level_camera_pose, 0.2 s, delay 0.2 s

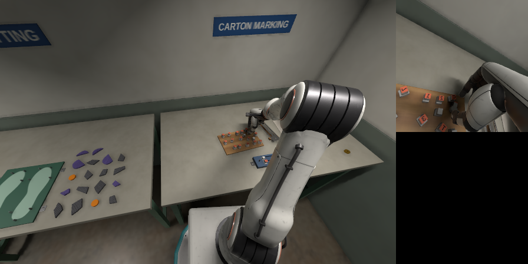R 348 667 644, -2 100 -2, 10 2 100, 21, tips 22 36 176, 22 96 178, 9 61 104, -14 57 93, -30 56 84. Base. Camera 729, 0 74 67, 100 0 0
R587667411498600498510502600021t500500500i500500500m500500500r500500500l500500500 B500500500

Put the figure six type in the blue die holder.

R587672411498600498510502600017t500502500i500497500m500500501r500500499
